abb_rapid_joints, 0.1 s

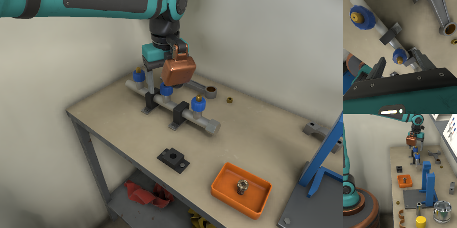R joints 1 -4 112 0 72 125, 602 -14 106, 0 0 -100, 80 -60 0, 80. Camera 135 -295 478, 65 37 -66, 49 -87 -1
MoveAbsJ [1.5,-4.0,111.8,0.0,72.1,125.1], vmax, fine, tool0;
g_MoveTo 80.1;

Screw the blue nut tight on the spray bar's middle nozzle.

MoveAbsJ [1.5,-5.1,109.5,0.0,75.6,122.8], vmax, fine, tool0;
